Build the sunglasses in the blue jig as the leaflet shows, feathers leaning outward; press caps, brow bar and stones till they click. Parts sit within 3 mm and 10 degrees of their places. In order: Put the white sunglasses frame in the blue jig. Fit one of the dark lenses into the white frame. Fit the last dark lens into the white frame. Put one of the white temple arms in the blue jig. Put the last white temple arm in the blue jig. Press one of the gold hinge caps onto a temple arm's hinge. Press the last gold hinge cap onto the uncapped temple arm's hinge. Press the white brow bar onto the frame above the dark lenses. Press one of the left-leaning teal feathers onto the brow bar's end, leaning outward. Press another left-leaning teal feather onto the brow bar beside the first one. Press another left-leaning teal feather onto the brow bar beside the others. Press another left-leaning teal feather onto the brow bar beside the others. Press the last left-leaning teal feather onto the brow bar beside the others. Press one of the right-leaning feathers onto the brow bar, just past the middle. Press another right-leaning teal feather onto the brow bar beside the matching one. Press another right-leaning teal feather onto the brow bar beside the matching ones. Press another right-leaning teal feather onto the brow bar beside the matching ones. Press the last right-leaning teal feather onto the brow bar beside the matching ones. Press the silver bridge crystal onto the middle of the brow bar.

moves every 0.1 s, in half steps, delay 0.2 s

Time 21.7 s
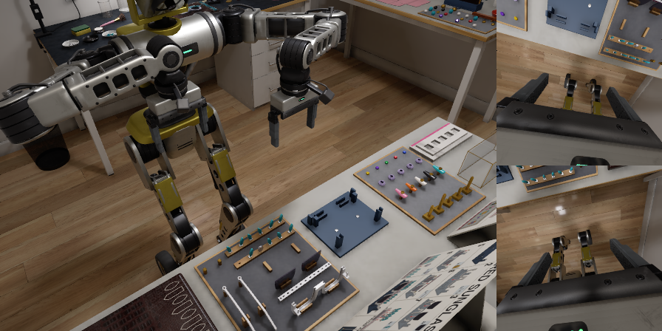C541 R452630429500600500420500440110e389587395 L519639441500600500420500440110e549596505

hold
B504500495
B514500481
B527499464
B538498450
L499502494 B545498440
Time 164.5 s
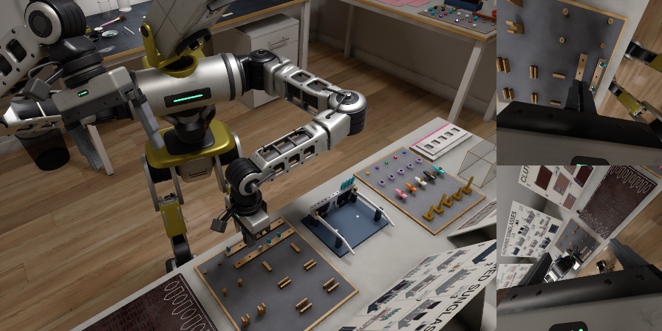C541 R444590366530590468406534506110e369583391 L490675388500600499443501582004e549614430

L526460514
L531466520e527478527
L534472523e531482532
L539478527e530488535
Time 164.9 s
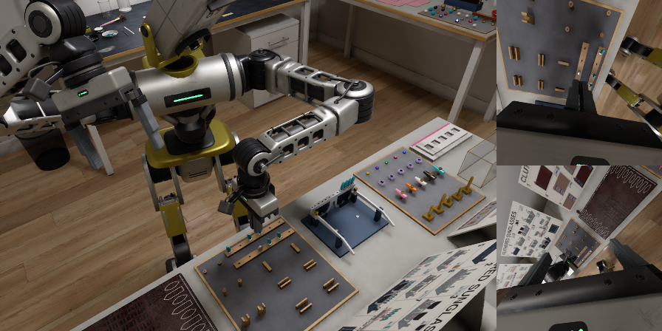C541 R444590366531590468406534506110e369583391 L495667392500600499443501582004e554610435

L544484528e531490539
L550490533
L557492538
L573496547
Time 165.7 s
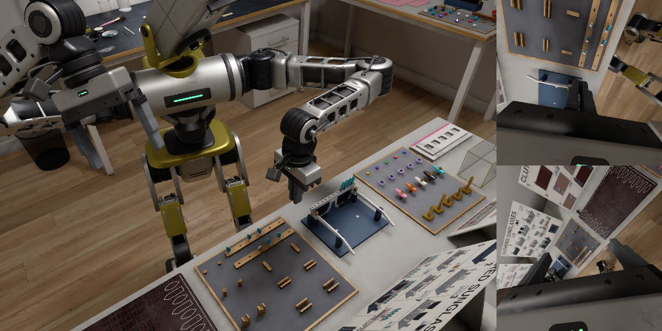C541 R444590366531590468406534506110e369583391 L524662410500600500443500582004e572610464

L592502563
L573506550
L554512535502500499500
L534528521
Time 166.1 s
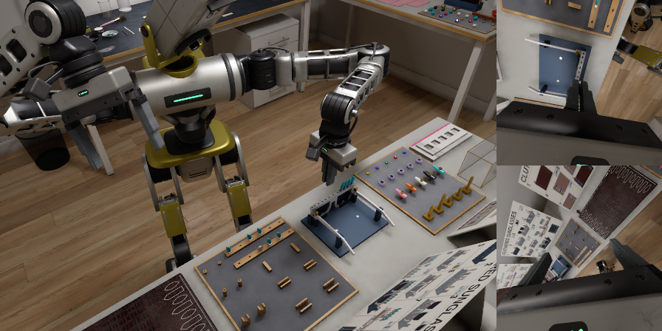C541 R444590366531590468406534506110e369583391 L544663424499600500444500583004e576614488

L518544511
L507546505
L501536502
L500520500
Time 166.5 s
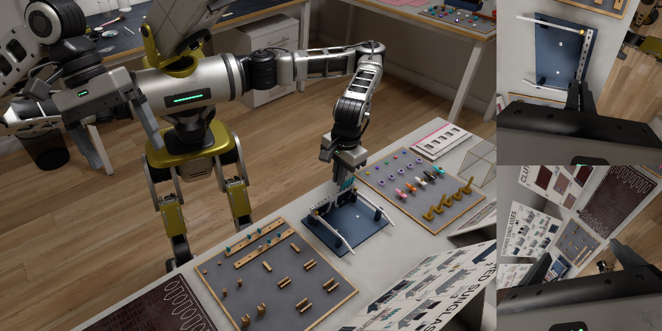C541 R444590366530590468406534506110e369583391 L549671427500600501444499583004e576616493

hold
hold
hold
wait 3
L500502500
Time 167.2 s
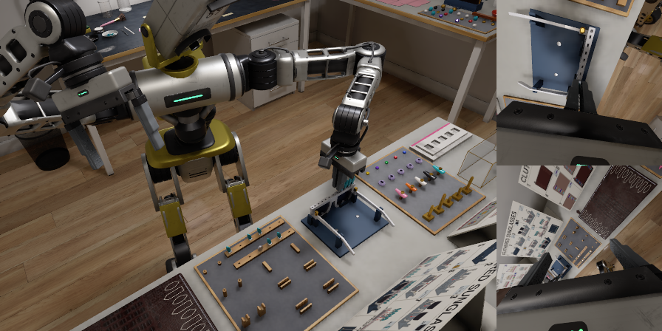C541 R444590366530590468406534506110e369583391 L549673427500600500444500583004e576616494

L499506498
L499510498
L500512500
L500512500
L500512500501502502500
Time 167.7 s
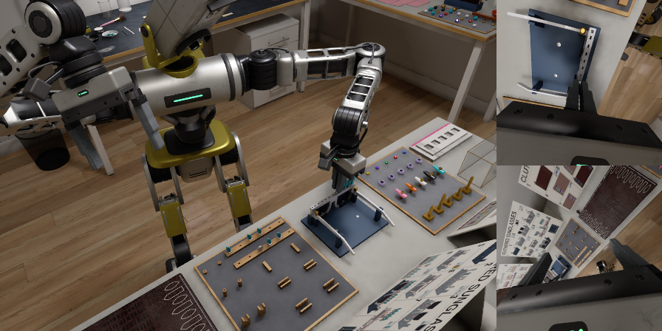C541 R444590366530590468406534506110e369583391 L549675427500600500444500583004e576617493

L500514500
L498518501
L498520501
Le502498496
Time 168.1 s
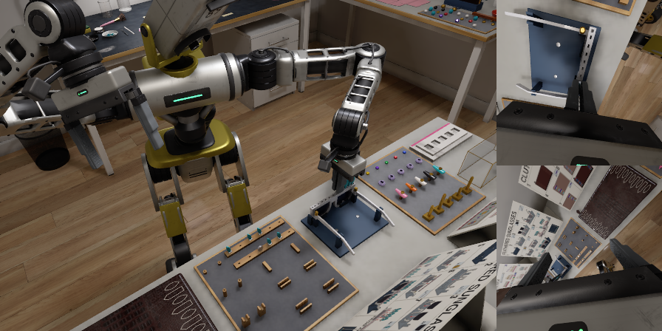C541 R444590367531590468406534506110e369583391 L549676427500600501444500583004e576617493

hold
hold
hold
L498510501501500502510
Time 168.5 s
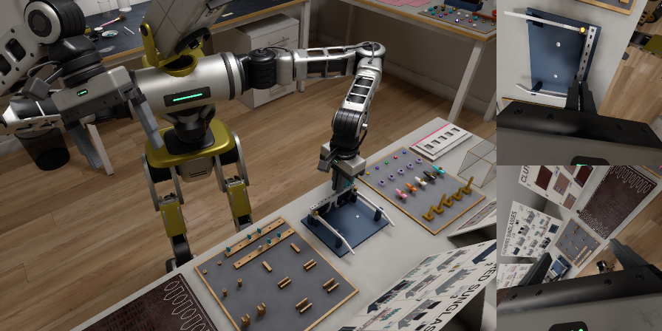C541 R444590367531590468406534506110e369583391 L549676427501600501444500583004e576616493

L498502501
hold
L500496500
hold
hold
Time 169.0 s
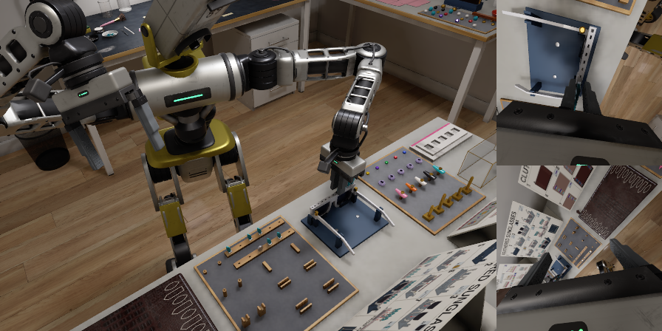C541 R444590366530590468406534506110e369583391 L548676427500600502444499583014e576616493

hold
hold
L500482500
L499462498
L495452497
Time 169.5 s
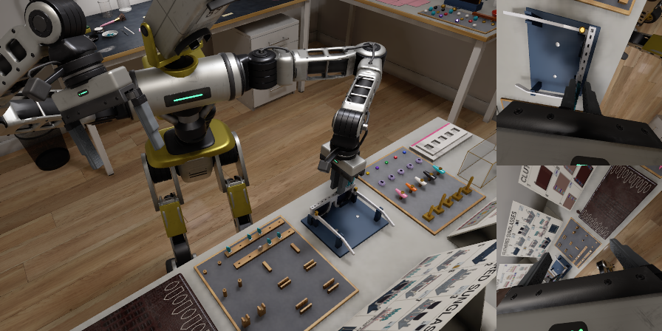C541 R444590366530590468406534506110e369583391 L548675427500600502444499583014e576616493

L489452494500500500500
L480460486
L469472480
L456486472e498484449
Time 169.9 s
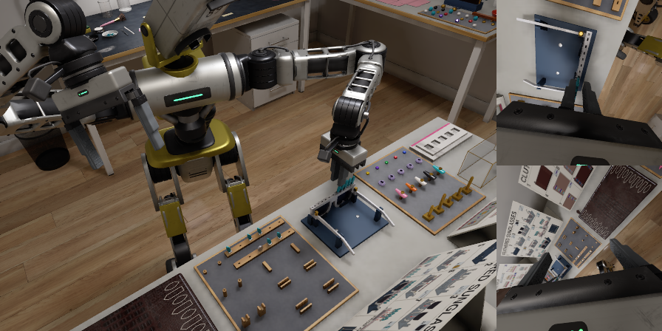C541 R444590366530590468406534506110e369583391 L547665426500600501444499583014e576614490

L444496464500498500503
L425498451
L410500443498500501503
L409500442498500501500
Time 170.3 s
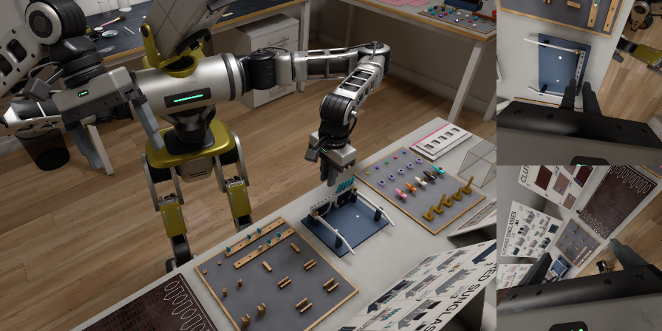C541 R444590366530590468406534506110e369583391 L536662419500600501444499583017e575611475

L416500446
L429504456e465490421
L443508465498498501500
L458516473
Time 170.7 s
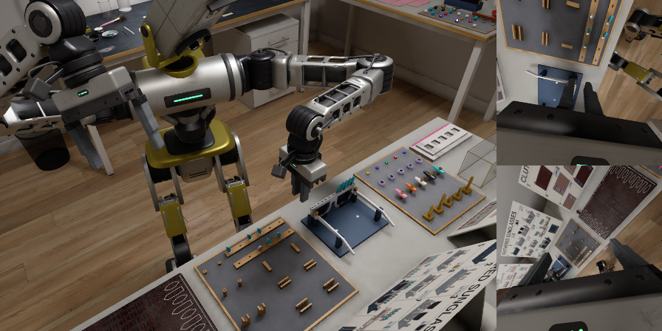C541 R444590366530590468406534506110e369583391 L517662406500600501444499583018e568609454

L467526478
L477538486
L485546492
L493558495
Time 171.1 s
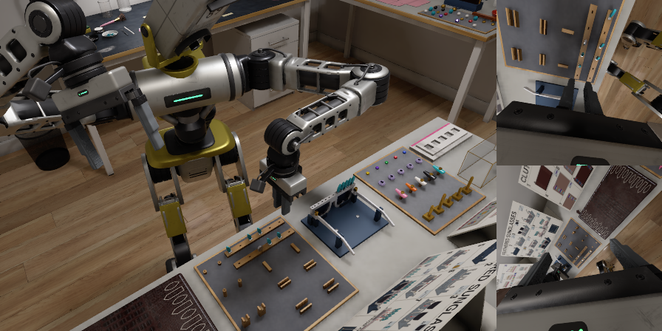C541 R444590366530590468406534506110e369583391 L508667401500600500443499582018e563611446

L499562498499500498500
L500552500
L500536500
L500518500
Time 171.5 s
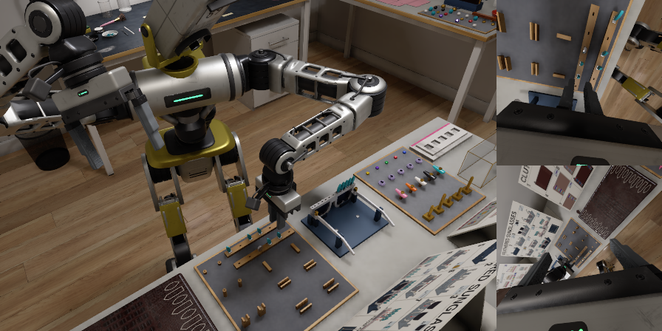C541 R444590366530590468406534506110e369583391 L506679400500600500443500582018e562617445

L500506500
hold
hold
hold
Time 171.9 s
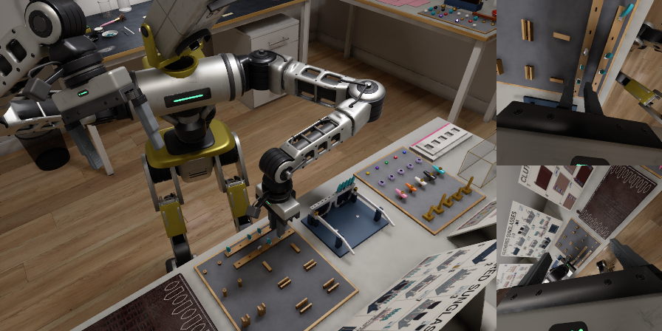C541 R444590366530590468406534506110e369583391 L506683400500600500443500582018e562618445

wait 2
L500514500e499500498
L500528500500500500495e497506497
L500530500
L500526500
hold
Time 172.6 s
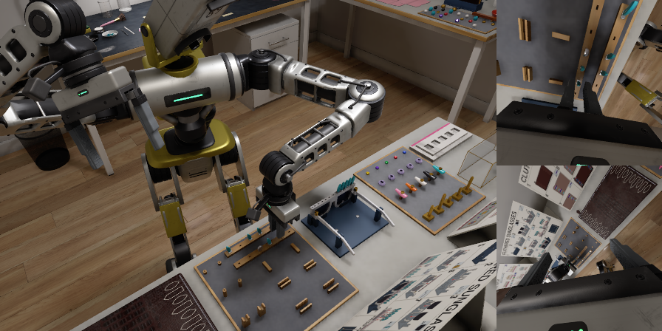C541 R444590366530590468406534506110e369583391 L506687400500600500443500582013e562620444

L500504500
L500500500500500500486
hold
hold
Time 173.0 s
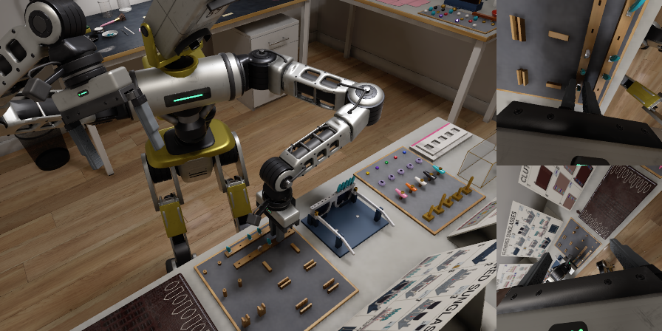C541 R444590366530590468406534506110e369583391 L506689400500600500443500582004e562620444

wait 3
L500482500
L500462500
L501446502
L503438503
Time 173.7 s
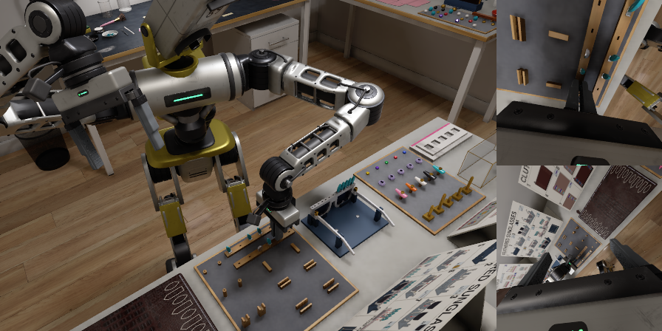C541 R444590366530590468406534506110e369583391 L506686400500600500443500582004e562619444

L507440505
L511448506
L516454510
L521460511
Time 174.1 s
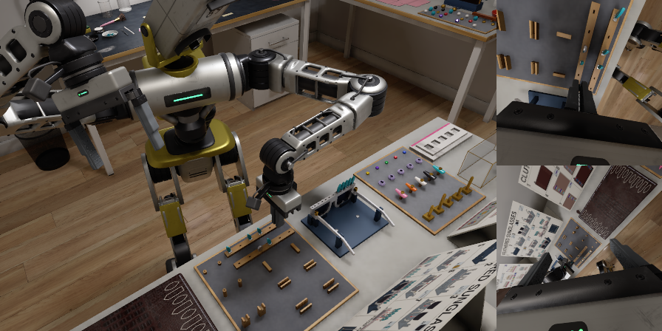C541 R444590366530590468406534506110e369583391 L508674401500600500443500582004e564613447

L526466517e514478528
L530472519
L537480524
L542486527501502502500
